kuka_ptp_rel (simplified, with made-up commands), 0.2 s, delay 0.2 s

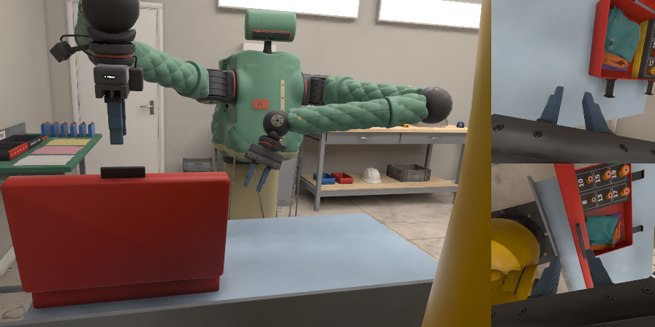R joints 107 43 -105 56 -76 102 -77, 950 -522 403, -16 1 -99, -99 1 16, 40. L joints 89 21 -100 123 62 -64 105, 572 -174 185, 23 -38 -89, -13 -92 36, 32. Torso joints 758. Base. Camera 1623 -450 504, -95 23 -22, 22 97 4

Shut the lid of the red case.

R: PTP_REL {A1 -0.39, A2 0.29, A3 0.31, A4 0.02, A5 0.62, A6 0.13, A7 -0.19}
R: GRIP(28.5)
